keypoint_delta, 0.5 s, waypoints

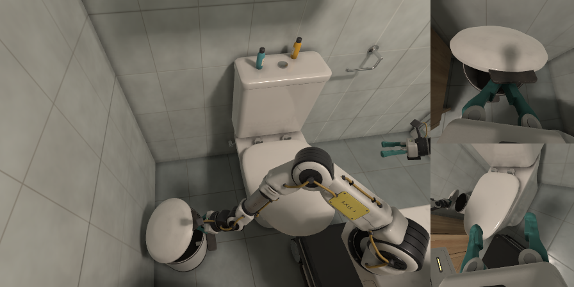R 648 705 466, -75 59 30, 57 35 74, 72. L -71 879 231, -74 67 7, 9 0 100, 0. Camera 1357, 0 82 57, 100 0 0

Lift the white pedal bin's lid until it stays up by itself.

R500500500500500500500500500 L426427486476468505476468496
